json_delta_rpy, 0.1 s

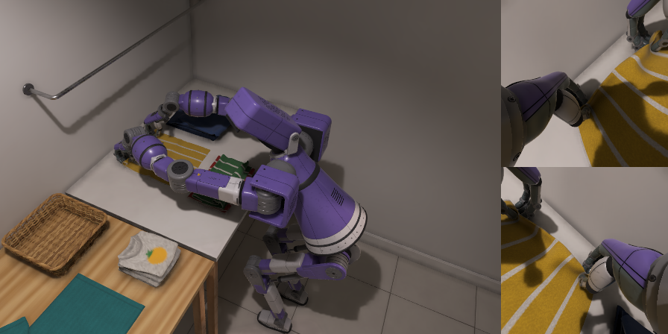R 770 -89 833, -3 0 -100, 98 21 -3, 6, tips 17 42 119, 20 61 123, 4 66 123, -12 67 122. L 768 102 832, -3 -1 -100, -98 21 3, 5, tips 17 -43 119, 21 -61 123, 4 -66 123, -13 -67 122. Base. Camera -191 1063 2032, 27 -67 -69, -90 -42 5

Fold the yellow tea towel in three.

{"right": {"position": {"x": -0.7, "y": 0.1, "z": 0.0}, "grip": 0.00, "thumb": {"thumb_x": -0.3, "thumb_y": -1.2, "thumb_z": 1.4}, "ring": {"ring_x": -0.5, "ring_y": -2.0, "ring_z": 0.0}}, "left": {"position": {"x": -0.6, "y": 0.2, "z": -0.4}, "grip": 0.00, "thumb": {"thumb_x": -0.3, "thumb_y": 1.4, "thumb_z": 1.2}, "ring": {"ring_x": 0.0, "ring_y": 1.4, "ring_z": 0.0}}}
